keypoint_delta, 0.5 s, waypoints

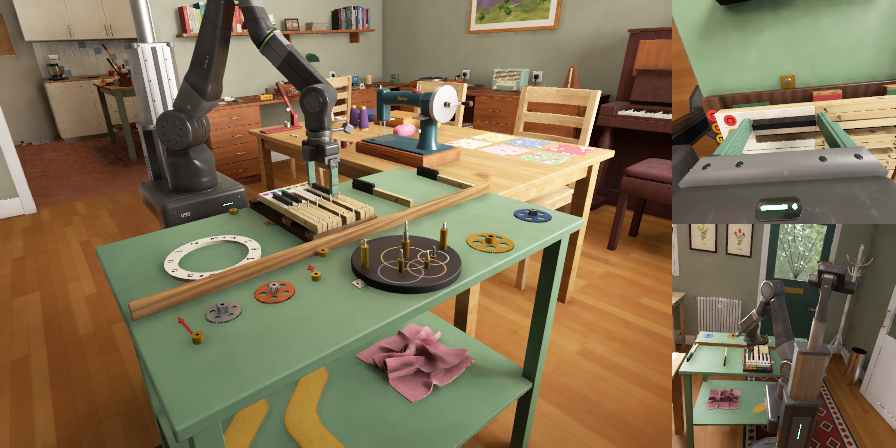R -52 350 1080, 0 100 0, 58 0 -81, 95. Base. Camera 410, -2 39 92, 100 4 0

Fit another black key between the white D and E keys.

R537472536495501502503500497 B500500500
